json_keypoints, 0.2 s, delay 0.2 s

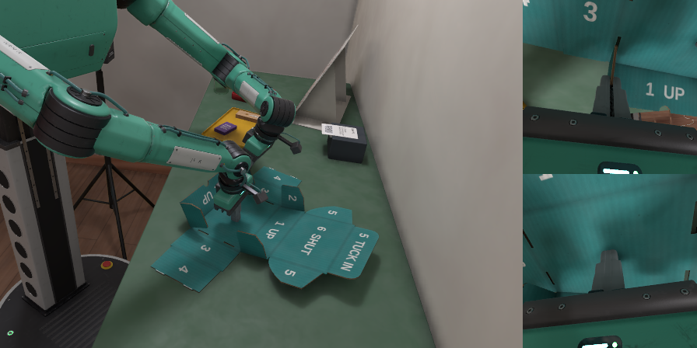R 563 144 15, -2 24 -97, 4 -97 -24, 0. L 502 271 80, -32 -7 -94, 11 -99 3, 2. Base. Camera 1031 -611 731, -40 74 -54, 84 53 11
{"right": {"points": [564.7, 114.4, 131.8, 562.1, 153.4, 17.9, 563.0, 134.0, 13.0]}, "left": {"points": [541.1, 279.0, 193.2, 503.4, 259.9, 80.3, 500.9, 281.8, 79.6]}, "base": [0.0, 0.0, 0.000]}

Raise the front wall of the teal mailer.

{"right": {"points": [565.8, 113.7, 119.0, 562.4, 152.1, 4.9, 563.4, 132.7, 0.1]}, "left": {"points": [610.0, 279.2, 146.4, 535.1, 261.8, 53.7, 533.3, 281.8, 53.6]}}
